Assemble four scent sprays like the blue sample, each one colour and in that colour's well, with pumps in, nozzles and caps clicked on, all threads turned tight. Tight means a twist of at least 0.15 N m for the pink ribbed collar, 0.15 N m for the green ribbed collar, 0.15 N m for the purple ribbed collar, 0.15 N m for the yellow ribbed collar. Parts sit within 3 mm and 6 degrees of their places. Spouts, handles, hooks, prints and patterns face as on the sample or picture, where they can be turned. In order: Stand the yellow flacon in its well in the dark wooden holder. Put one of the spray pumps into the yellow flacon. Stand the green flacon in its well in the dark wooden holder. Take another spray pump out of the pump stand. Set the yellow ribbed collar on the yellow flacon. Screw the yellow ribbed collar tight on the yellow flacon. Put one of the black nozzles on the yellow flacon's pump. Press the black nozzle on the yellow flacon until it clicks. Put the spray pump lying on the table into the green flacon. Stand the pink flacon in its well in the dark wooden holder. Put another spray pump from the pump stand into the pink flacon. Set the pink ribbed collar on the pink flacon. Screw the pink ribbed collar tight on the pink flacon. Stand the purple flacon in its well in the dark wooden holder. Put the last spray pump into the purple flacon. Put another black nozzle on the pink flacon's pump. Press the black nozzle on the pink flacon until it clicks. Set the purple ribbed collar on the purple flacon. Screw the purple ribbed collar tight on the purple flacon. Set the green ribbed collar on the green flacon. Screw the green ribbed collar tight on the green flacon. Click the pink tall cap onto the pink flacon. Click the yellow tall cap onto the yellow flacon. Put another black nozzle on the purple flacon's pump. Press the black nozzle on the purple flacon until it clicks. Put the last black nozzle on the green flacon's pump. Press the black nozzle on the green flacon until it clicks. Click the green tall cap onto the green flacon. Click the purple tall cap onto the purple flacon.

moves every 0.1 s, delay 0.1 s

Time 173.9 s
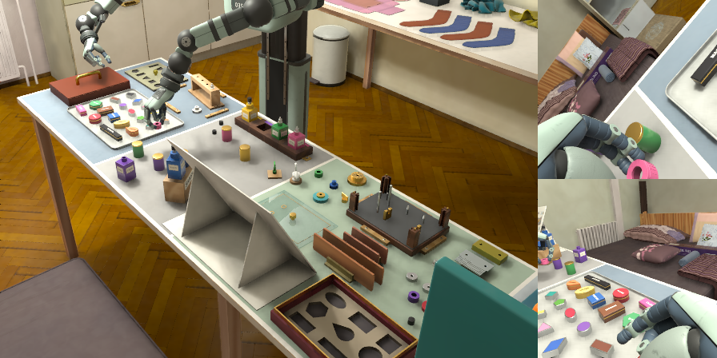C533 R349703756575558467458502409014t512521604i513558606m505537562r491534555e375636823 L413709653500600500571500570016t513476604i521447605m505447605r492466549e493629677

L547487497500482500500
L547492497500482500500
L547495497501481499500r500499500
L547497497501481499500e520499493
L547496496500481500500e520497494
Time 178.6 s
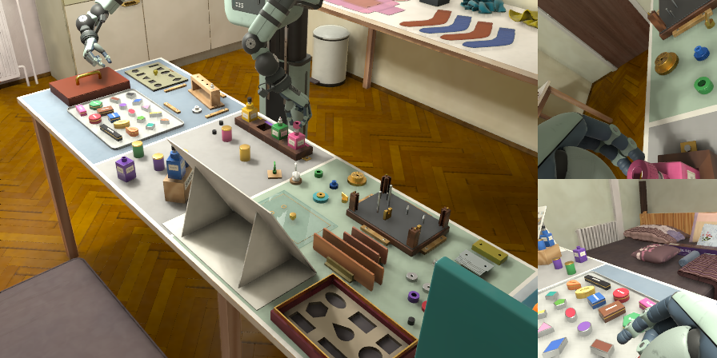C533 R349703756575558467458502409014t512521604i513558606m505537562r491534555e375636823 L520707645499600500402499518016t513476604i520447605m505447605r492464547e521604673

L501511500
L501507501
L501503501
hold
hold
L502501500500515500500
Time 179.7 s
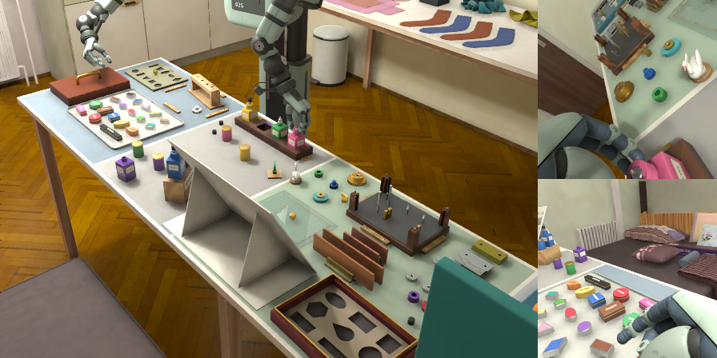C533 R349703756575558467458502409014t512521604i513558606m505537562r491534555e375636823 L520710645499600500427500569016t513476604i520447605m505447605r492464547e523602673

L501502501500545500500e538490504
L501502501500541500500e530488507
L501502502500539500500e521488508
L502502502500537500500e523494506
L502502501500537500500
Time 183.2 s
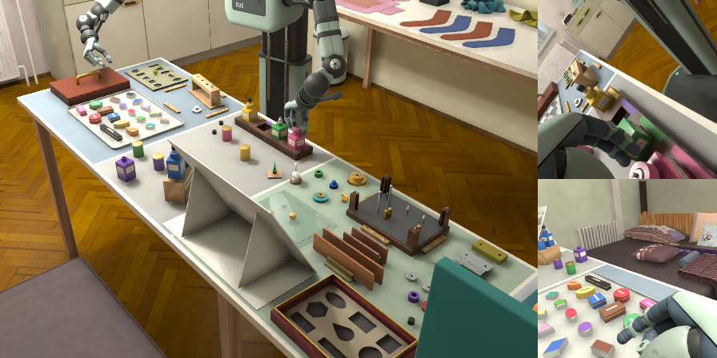C533 R349703756574558467458502409014t512521604i513558606m505537562r491534555e375636823 L520709645499600499563500423035t513485605i520437605m505437605r492466554e538612669

L501500500501451500500
L501499500500451501500e526482513
L501499501500450501500
L502500501500451500500
L501500500500451500500
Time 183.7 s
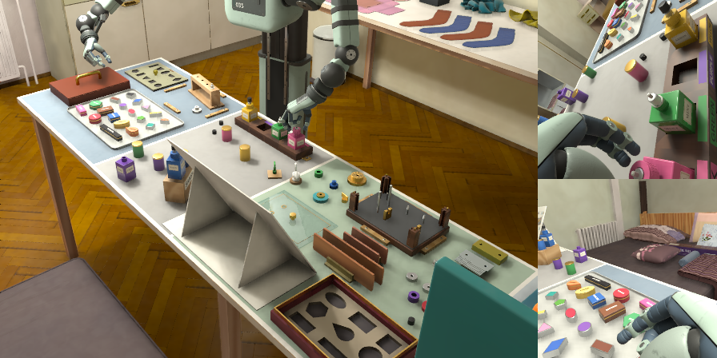C533 R349703756574558467458502409014t512521604i513558606m505537562r491534555e375636823 L520709645499600500600501508035t513485605i520437605m505437605r492466555e552602675

L500499500500450500500
L501499500499451500500
L501499499499452500500
L501499499500455500500
L500499500500461500500e468494497
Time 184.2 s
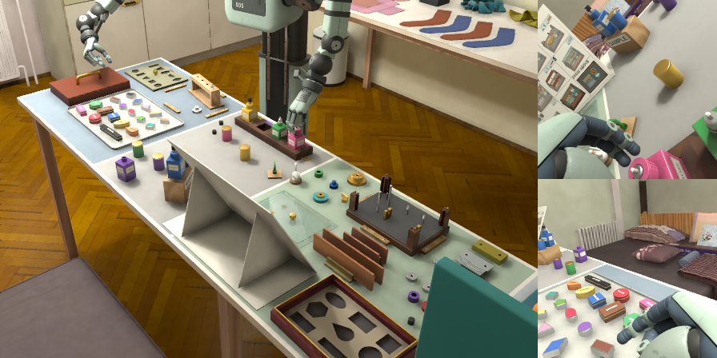C533 R349703756574558467458502409014t512521604i513558606m505537562r491534555e375636823 L520709645500600500553500585035t513485605i520437605m505437605r492466555e550595678

L500499500499464501500
L502499499499465501500
L502499499500465500500
L501499500500465500500
L501500500500460500500
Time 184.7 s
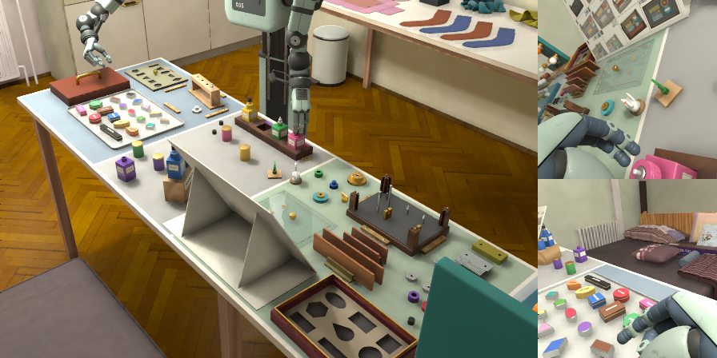C533 R349703756574558467458502409014t512521604i513558606m505537562r491534555e375636823 L520709645499600500486500599035t513485605i520437605m505437605r492466555e528593677

L502500500500454501500
L502500499500450501500
L503500500500449500500
L502500501500454500500
L501500501500461501500
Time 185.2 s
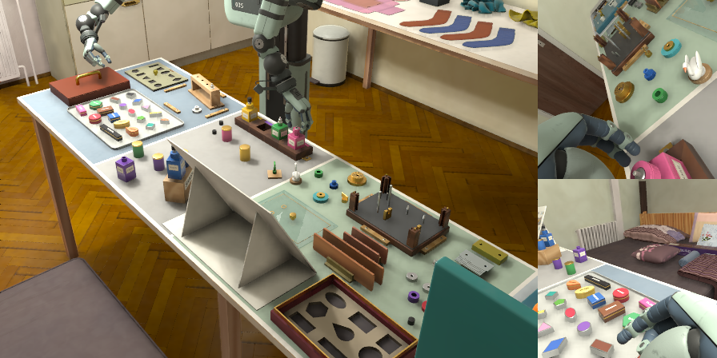C533 R349703756574558467458502409014t512521604i513558606m505537562r491534555e375636823 L520709645499600500416499554035t513485605i520437605m505437605r492466555e511599678

L502500501500475501500
L502500501501490500500
hold
hold
L501502500t500499500i500501500
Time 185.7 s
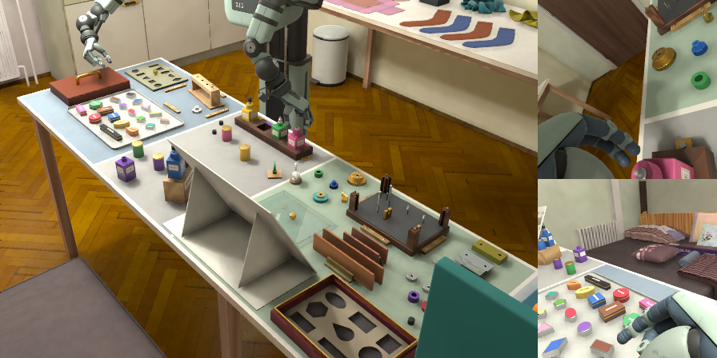C533 R349703756574558467458502409014t512521604i513558606m505537562r491534555e375636823 L520709645499600500401499517035t513485605i520437605m505437605r492466555e510602676

L501504499500500499500t500495500i500505500m500504500
Lm500505500
L502501501t500495500i500505500
L502500501t500495500i500506500m500505500
L501500500500503501500t500496500i500505500m500505500
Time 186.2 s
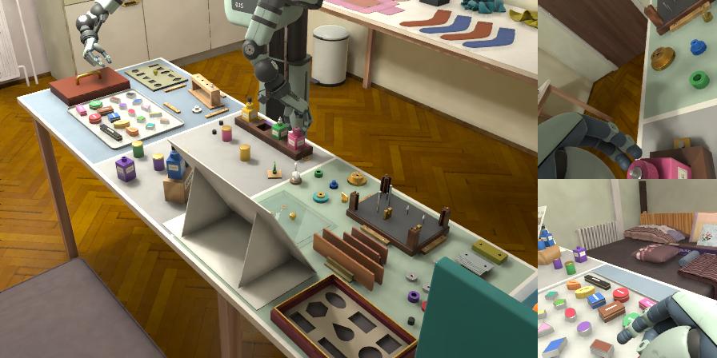C533 R349703756575558467458502409014t512521604i513558606m505537562r491534555e375636823 L520711645500600500402500517026t513480605i520442605m505441605r492466555e509603676

L501500500500515500500t500496500i500506500m500505500
L502500500500529500500t500501500i500501500m500505500
L501500500500541500500t500497499i499502499m500501499
L501500501500547500500t500489497i499505498m500502498r500500499
L501500501500549500500t500482495i499508498m500505498r500500497
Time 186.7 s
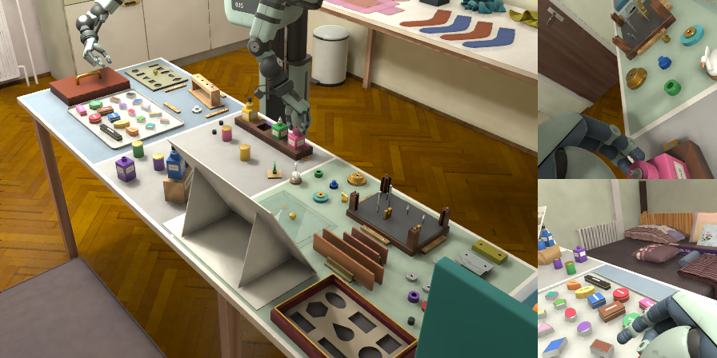C533 R349703756575558467458502409014t512521604i513558606m505537562r491534555e375636823 L520711645500600500416500555020t513479605i520446606m505446605r492466555e510600678

L501500500500549500500t500482494i499509497m500506497
L502500500499544501500t501484495i498510497m500507498
L502500500499538501500m500508497r500500498
L502500500500535500500r500500498e543496498
L502500500501534499500r500500498
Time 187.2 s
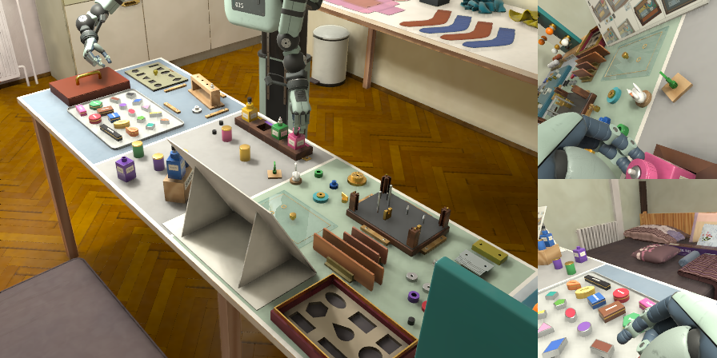C533 R349703756575558467458502409014t512521604i513558606m505537562r491534555e375636823 L520711645499600500486500599017t513475604i520446605m505446605r492466552e526594677

L501500500500535500500
L501501500500537500500r500500498
L502501500500542500500
L502501500500547500500
L501501500500549500500t500484495r500499498
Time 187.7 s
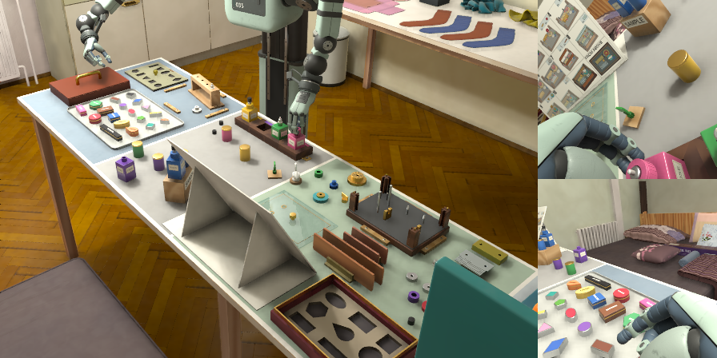C533 R349703756575558467458502409014t512521604i513558606m505537562r491534555e375636823 L520711645500600500553500585017t513475604i520446605m505446605r492466549e548596677

L501501500500550500500
L501500500501551500500
L501500500501550500500
L501500500500550500500r500499499
L501500501500550500500
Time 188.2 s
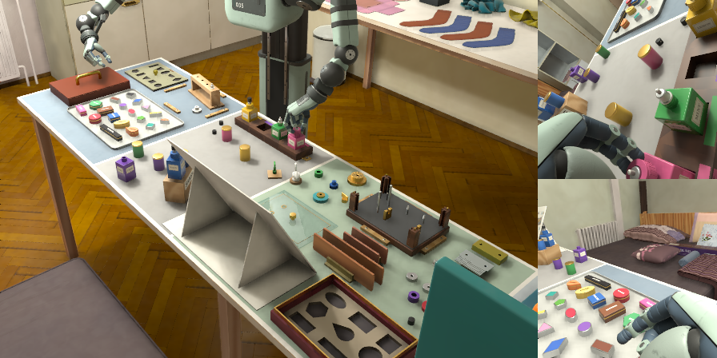C533 R349703756574558467458502409014t512521604i513558606m505537562r491534555e375636823 L520711645500600501600500507017t513476604i520446605m505446605r492465547e549603674

L501500501500550500500
L501500501500550500500
L501500501500550500500
L501500501500549499500
L501500501500549499500
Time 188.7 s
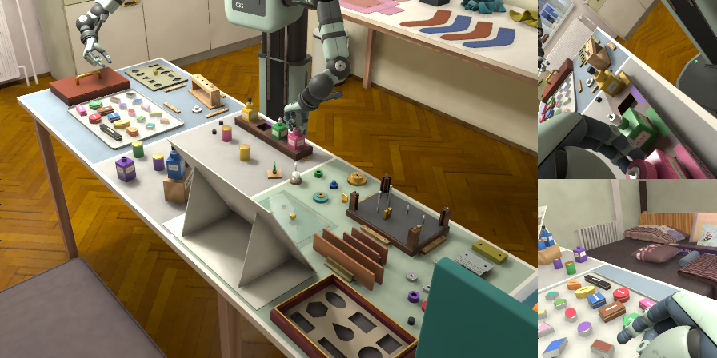C533 R349703756574558467458502409014t512521604i513558606m505537562r491534555e375636823 L520711645500600500563500422017t513475604i520446605m505446605r492464547e537615668

L500500501500548500500
L501500501500543500500
L501500501500534500500t501489497i499507498m500505498
L501499501500518500500t500497499i500502499m500501499
L501498501t500501500i500499500m500499500
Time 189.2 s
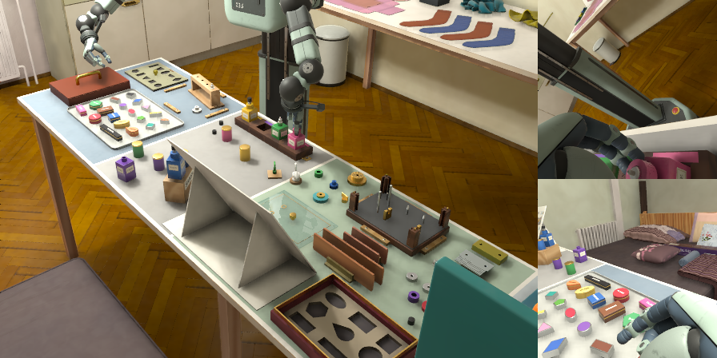C533 R349703756575558467458502409014t512521604i513558606m505537562r491534555e375636823 L520711645500600500484500401017t513476604i520446605m505446605r492464547e517621668

hold
L502498501500500500500i500499500m500499500
L501496501t500501500i500499500m500499500
L501495501500496500500t500503500i500496500m500497500
L501497501500483500500t500507500i500493500m500493500r500501503
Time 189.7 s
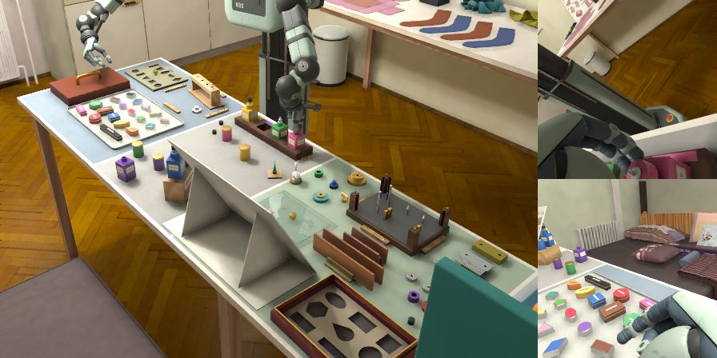C533 R349703756574558467458502409014t512521604i513558606m505537562r491534555e375636823 L520710645500600500479501402021t513478604i521444605m505444605r492464547e515620669

L502499501500469500500r500501504
L503500500500459500500r500501504
L502500500499453501500r500501505
L501500501499451501500i499499500r500501505e538482504
L500499502500451500500
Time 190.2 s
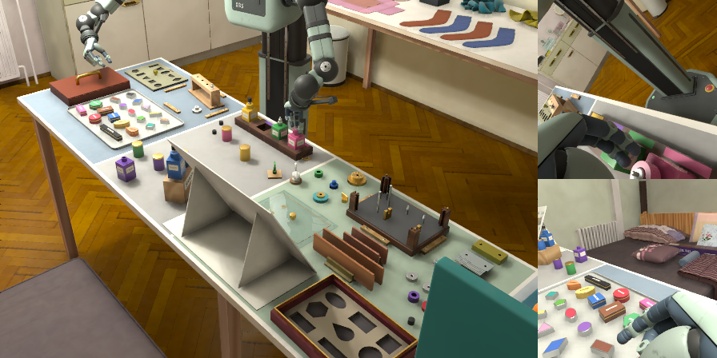C533 R349703756574558467458502409014t512521604i513558606m505537562r491534555e375636823 L520709644500600500539500408034t513484604i521437606m505437605r492466551e532616667

L501499501500451500500
L501500500500450500500m501500500r500500501
L501500501500450501500
L501499501500451501500
L501499500500451500500
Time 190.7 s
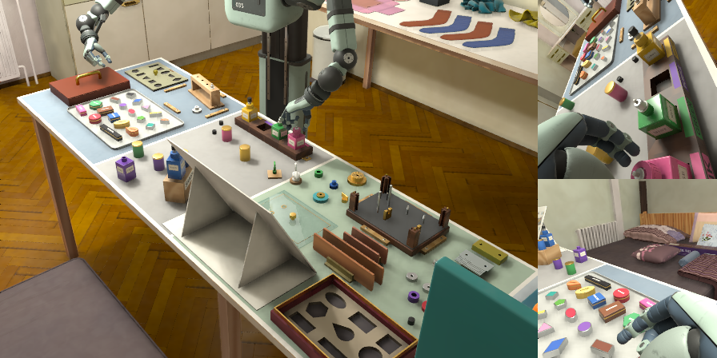C533 R349703756574558467458502409014t512521604i513558606m505537562r491534555e375636823 L520709645500600501598500479035t513485604i520437605m505437605r492466555e548605673

L501500500499451500500
L501500500499450500500
L501499500500450500500
L501499500500452500500
L501499500499453499500
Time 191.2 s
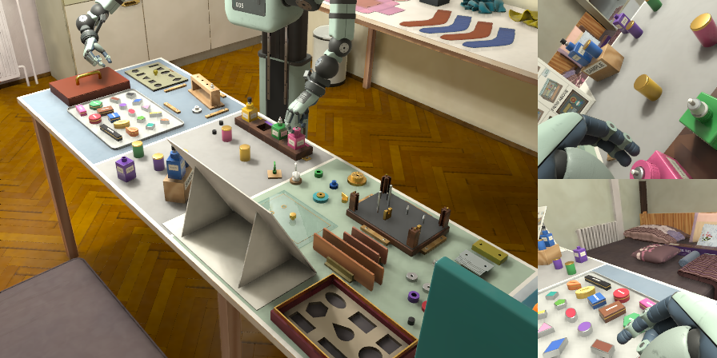C533 R349703756574558467458502409014t512521604i513558606m505537562r491534555e375636823 L520709645499600501574500567035t513485604i520437605m506437605r492466555e552597678

L501499499499458500500
L500499499499463500500e464495498
L500499500500465500500
L501499500499465500500
L502499500499465500500
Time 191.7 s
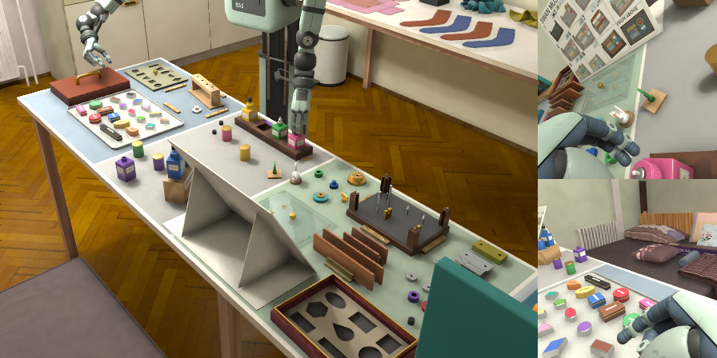C533 R349703756574558467458502409014t512521604i513558606m505537562r491534555e375636823 L520709645500600501506499600035t513485604i520437605m506437605r492466555e535593678

L501499499500463501500
L502500499500457501500
L503500500500452500500
L502499500500450500500
L501499500500451500500
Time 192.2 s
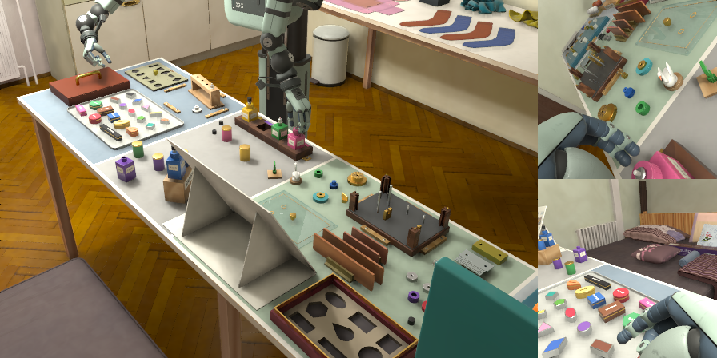C533 R349703756574558467458502409014t512521604i513558606m505537562r491534555e375636823 L520709645499600500435499576035t513485604i520437605m506437605r492466555e512596679

L501500501500457500500
L502500501500467500500
L502500501500482500500
hold
hold
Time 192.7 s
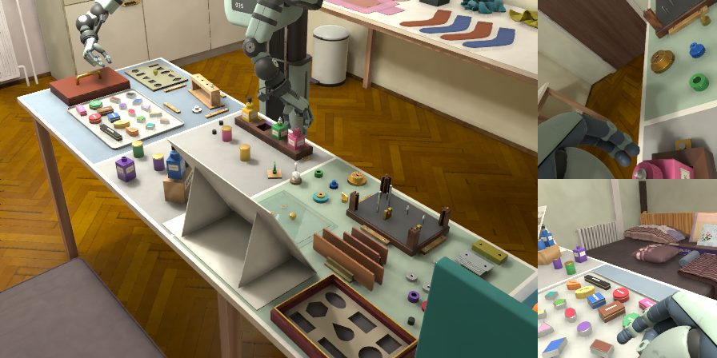C533 R349703756574558467458502409014t512521604i513558606m505537562r491534555e375636823 L520709645500600500402500518035t513485604i520437605m506437605r492466555e509602677

L502503500t500499500i500501500
L502507500t500496500i500505500m500504500
Lt500495500
Lt500495500i500506500m500504500
Lt500496500i500506500m500504500
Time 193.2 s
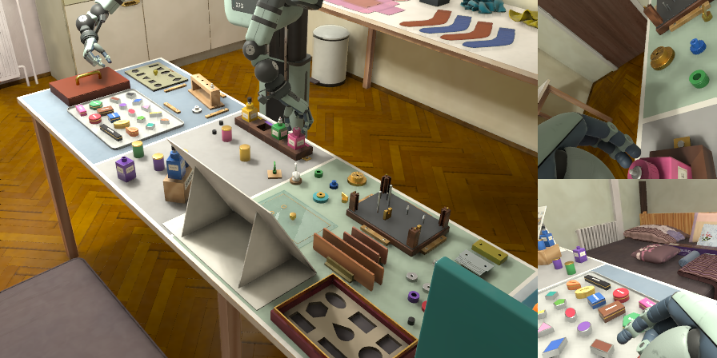C533 R349703756575558467458502409014t512521604i513558606m505537562r491534555e375636823 L520711645500600500402500518029t513482604i520441606m506440605r492466555e509603676

L501500501500503500500t500496500i500506500m500504500
L501500500500515500500t500496500i500506500m500504500
L501500500500529500500t500501500i500501500m500504500
L502500501500540500500t500501500m500505500
L502500500500547500500t500498499i500504499m499500500
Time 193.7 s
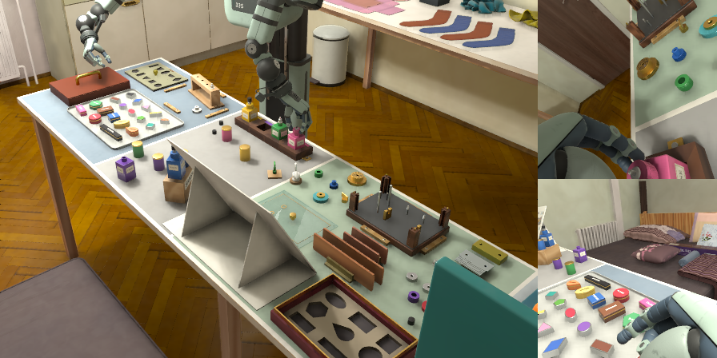C533 R349703756575558467458502409014t512521604i513558606m505537562r491534555e375636823 L520711645500600500408500540020t513478605i520446606m506445605r492466555e508601678

L501500500500550500500t500490498i500507498m499502499r500500499
L501500500500549500500t501484496i499509498m500504498r500500497
L501500500500543500500t501481495i498510497m500507497
L502500500500538500500t501483495i498511497e536493496
L502500501500535500500i498512496m500507497r500500498
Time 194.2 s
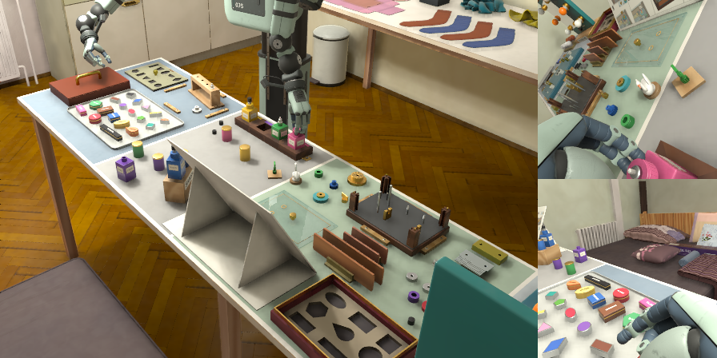C533 R349703756575558467458502409014t512521604i513558606m505537562r491534555e375636823 L520711645500600500472500596017t513476604i520447606m505447605r492466553e519595678

L501500501500535500500r500500498
L501500500500535500500r500500498
L502501500500537500500
L501501501501542500500t501483495r500500498
L501501501501547500500
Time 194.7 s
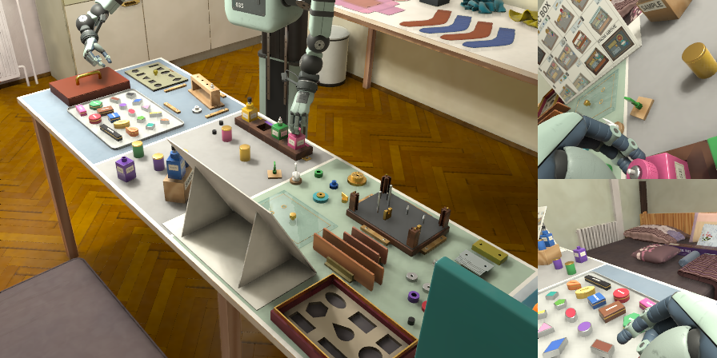C533 R349703756575558467458502409014t512521604i513558606m505537562r491534555e375636823 L520711645500600500538500593017t513476604i521447606m506447605r492466550e543595677

L501501500500550500500
L501500501500551500500r500499498
L501500501500550500500
L501501501500550500500
L501500501500550500500
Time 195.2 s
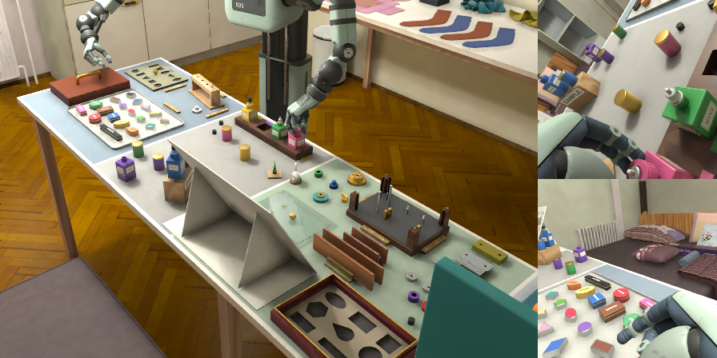C533 R349703756574558467458502409014t512521604i513558606m505537562r491534555e375636823 L520711645500600500597500526017t513476604i521447606m506447605r492465548e549601675

L501500501501550500500r500499499
L501500501501550499500
L501500501500550499500
L501500501500550500500
L501500501500549500500
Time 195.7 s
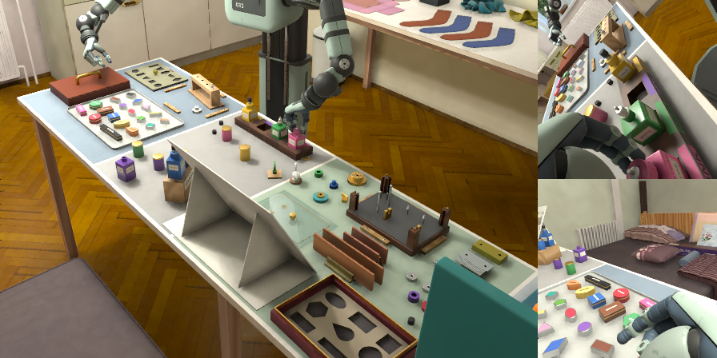C533 R349703756574558467458502409014t512521604i513558606m505537562r491534555e375636823 L520711645500600500576500435017t512476604i521447606m506447605r492464547e539613669

L501500501500549500500
L501500501500548499500
L500500501500543499500
L500500501500534500500t502488497i498508498m500505498
L501499501500518500500t501496499i500502499m500501499
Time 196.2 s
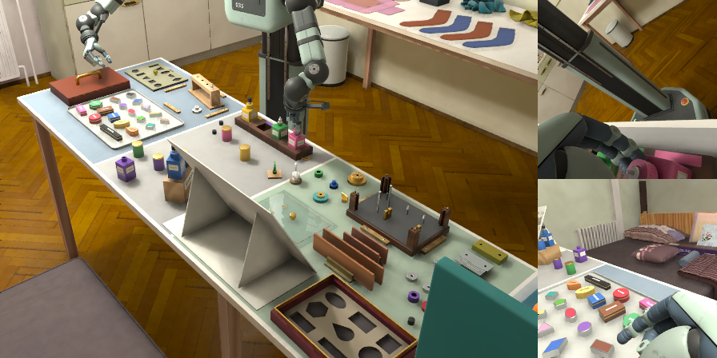C533 R349703756574558467458502409014t512521604i513558606m505537562r491534555e375636823 L520711645500600500496500400017t512476604i520447606m506447605r492464547e520621668

L502498501500505500500t500501500i500499500m500499500
hold
L502498501t499501500m500499500
L501496501i500499500m500499500
L501495501500497500500t499503500i500497500m500496500
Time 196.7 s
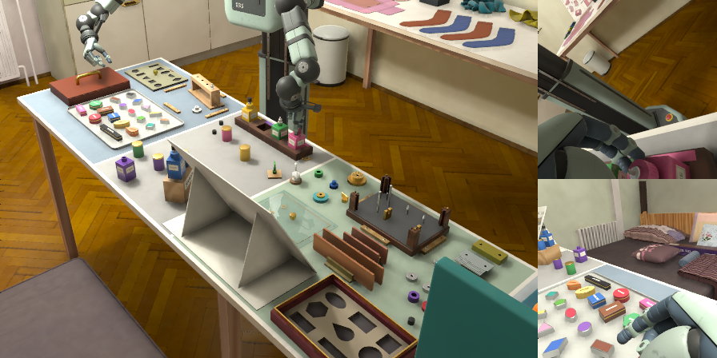C533 R349703756574558467458502409014t512521604i513558606m505537562r491534555e375636823 L520711645500600500479500402021t513479605i521446606m506446605r492464547e515621669

L501497501500484500500t500507499i500491499m500493500r500501503
L502499501500469500500m500492500r500502505
L503500500500459501500t500503500i499494500m500495501r500502505
L502500500500453501500m500498500r500501505
L501500501500450500500r500500504
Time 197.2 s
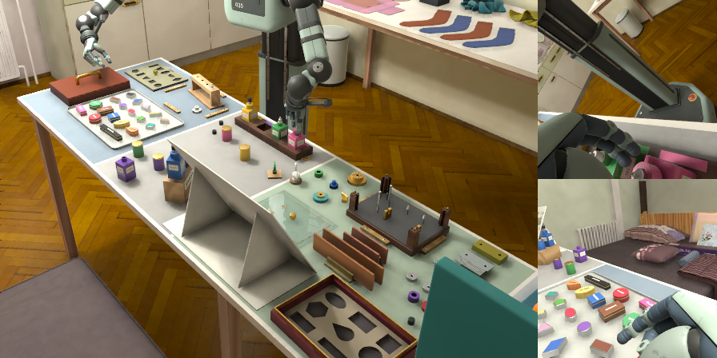C533 R349703756575558467458502409014t512521604i513558606m505537562r491534555e375636823 L520710645500600500520500402035t512485604i520437605m506437605r492466551e527618667

L500499501500450500500
L500499501499451501500r500500502e528479508
L501500501499450500500
L502500501500450500500
L502500500500451501500
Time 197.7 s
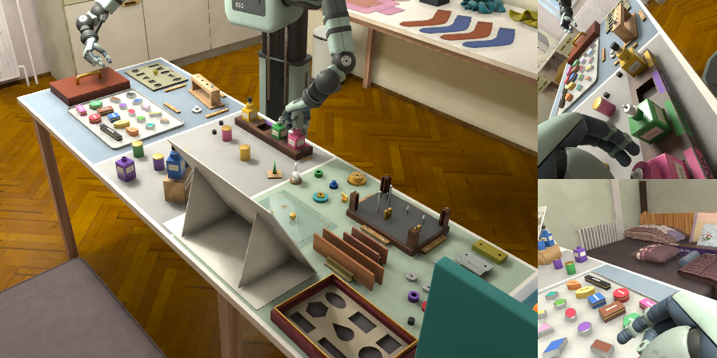C533 R349703756575558467458502409014t512521604i513558606m505537562r491534555e375636823 L520710645500600500592500461035t512484605i520436606m506437605r492467555e543608671

L501499500500451501500
L501499500500451500500
L501500500499450499500
L500499500499450499500
L500499500499452500500
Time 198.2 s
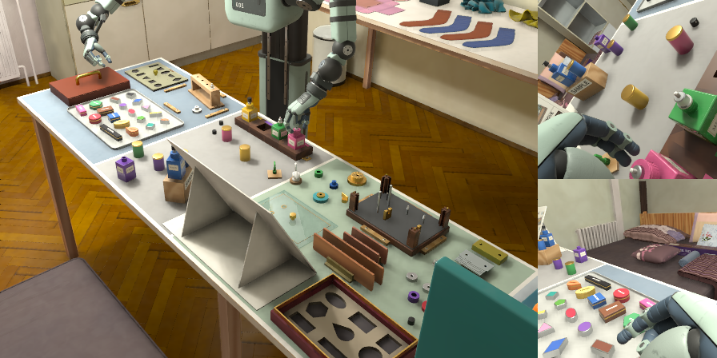C533 R349703756574558467458502409014t512521604i513558606m505537562r491534555e375636823 L520710645500600501585500552035t512484605i520436606m506437605r492467555e550598677

L501499500499454500500
L501499500499458501500e471492500
L501499499499463501500e468495499
L501499499500465500500
L501499499500465500500
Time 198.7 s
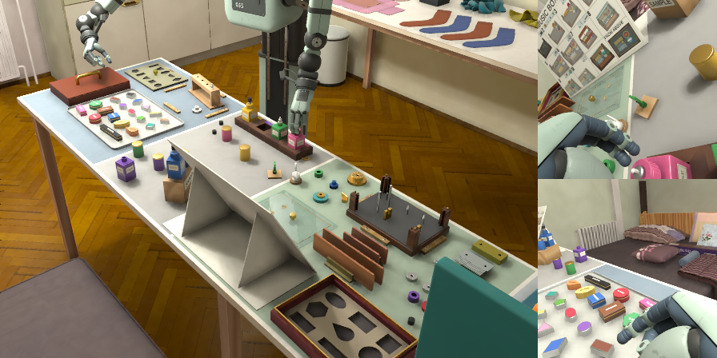C533 R349703756574558467458502409014t512521604i513558606m505537562r491534555e375636823 L520710645500600500519500598035t512484605i520436606m506437605r492467555e538593678

L501499500500465500500
L501499500500463500500
L502500500500457500500
L503500500499451500500
L502500500499449500500
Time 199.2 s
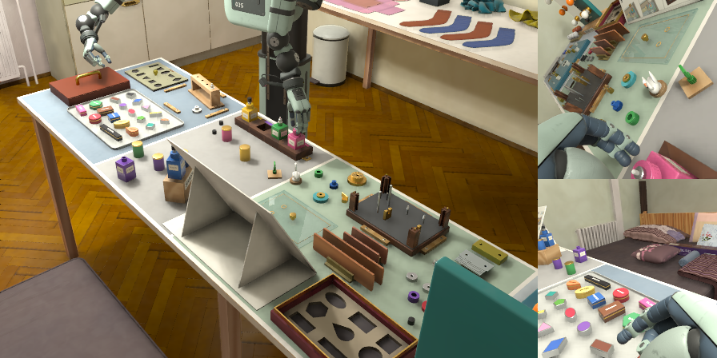C533 R349704756575558467458502409014t512521604i513558606m505537562r491534555e375636823 L520710645500600501451499587035t512484605i520436606m506437605r492467555e513595679

L502500500500451500500
L502500500500458500500
L502500501500467501500
L502500501500482501500
L501499501500495500500
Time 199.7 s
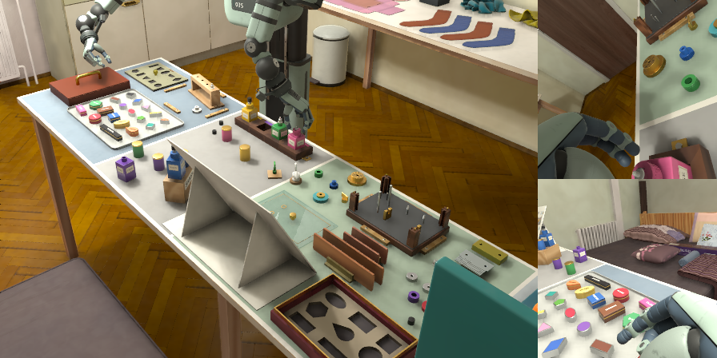C533 R349703756574558467458502409014t512521604i513558606m505537562r491534555e375636823 L520710645500600500403500522035t512484605i520436606m506437605r492467555e508601678

hold
hold
L502504500t500497500i500504500m500502501
L502507499t500495500i500506500m500504501
Lt500495500i500507500m500505500
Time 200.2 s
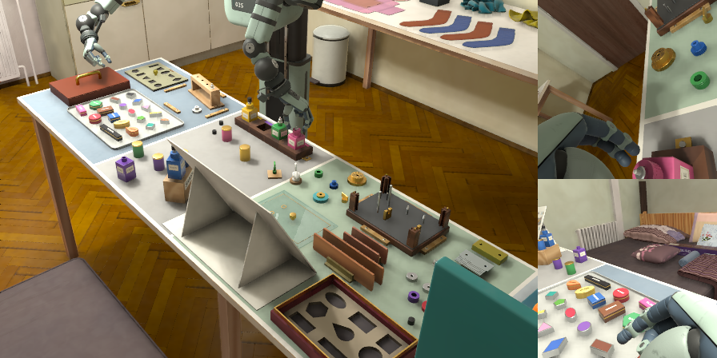C533 R349703756575558467458502409014t512521604i513558606m505537562r491534555e375636823 L520710645500600500402500518034t512484605i520437606m506437605r492467555e508602677

Lt500495500i500507500m500506500
Lt500495500i500507500m500506500
L501500501500502500500t500495500i500507500m500505500
L501500501500515500500t500501500i500502500m500506500
L501500500500530500500t500497499i500504499m500502499
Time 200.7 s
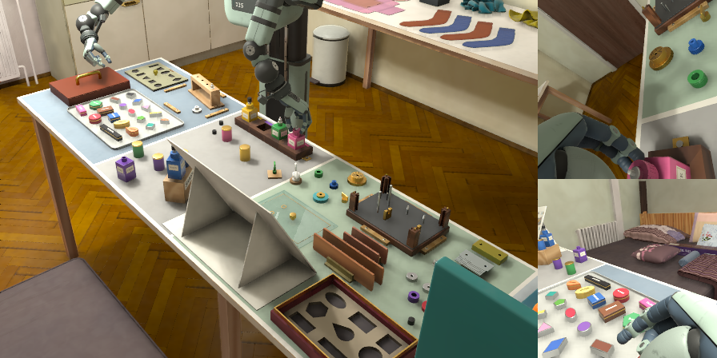C533 R349703756575558467458502409014t512521604i513558606m505537562r491534555e375636823 L520711645500600500402500519020t512478605i520446606m506445606r492467555e507603677

L501500500500541500500t501489497i499507497m499504498r500499498
L501500501500547500500t501485496i499508497m499504497r500500497
L501500501500549500500
L501500500500548500500t500486496i499508498m500505498r500500498
L502500500500543500500t500485495i498509497m500506498r500500498
